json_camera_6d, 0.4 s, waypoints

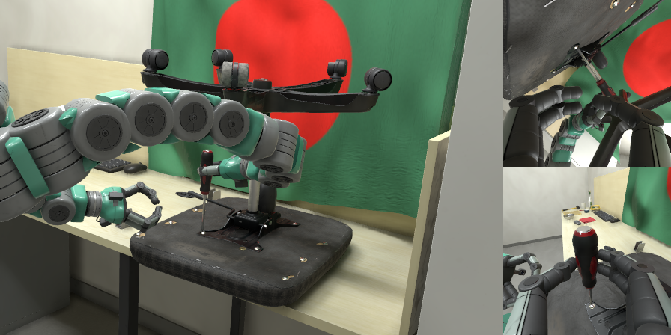R -107 6 1368, -68 4 73, 73 -9 68, 25, tips 0 -21 144, 12 21 146, -12 21 145. L -224 96 1327, 88 7 47, -23 -80 55, 12, tips 0 15 129, 12 -14 130, -12 -14 130. Camera 591, 7 -97 -25
{"right": {"position": [-0.107, 0.006, 1.368], "rotation": [-0.099, -0.995, -0.032, 0.727, -0.095, 0.680], "gripper": 0.025, "thumb": [0.000, -0.021, 0.144], "index": [0.012, 0.021, 0.146], "middle": [-0.012, 0.021, 0.145]}, "left": {"position": [-0.224, 0.096, 1.327], "rotation": [-0.422, 0.590, 0.688, -0.229, -0.804, 0.549], "gripper": 0.012, "thumb": [0.000, 0.015, 0.129], "index": [0.012, -0.014, 0.130], "middle": [-0.012, -0.014, 0.130]}}

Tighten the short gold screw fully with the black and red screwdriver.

{"right": {"position": [-0.105, 0.006, 1.367], "rotation": [-0.097, -0.994, -0.042, 0.728, -0.099, 0.679], "gripper": 0.010, "thumb": [0.000, 0.007, 0.131], "index": [0.012, -0.002, 0.136], "middle": [-0.012, -0.001, 0.136]}, "left": {"position": [-0.224, 0.096, 1.326], "rotation": [-0.423, 0.590, 0.688, -0.229, -0.804, 0.549], "gripper": 0.012, "thumb": [0.000, 0.015, 0.129], "index": [0.012, -0.014, 0.130], "middle": [-0.012, -0.014, 0.130]}}
